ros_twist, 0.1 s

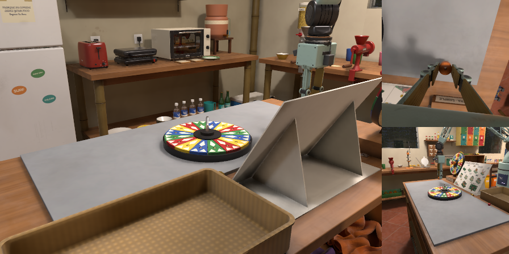R 670 -435 91, 1 -1 -100, 0 -100 1, 43. Base. Camera 6 592 431, 76 -55 -34, -59 -81 -1

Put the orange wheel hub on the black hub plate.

twist: {linear: {x: 0.058, y: 0.217, z: 0.153}, angular: {x: 0.00, y: 0.00, z: 0.00}}
gripper: {position: 0.029}
cmd_vel: {linear: {x: 0.000, y: 0.000}, angular: {z: 0.00}}
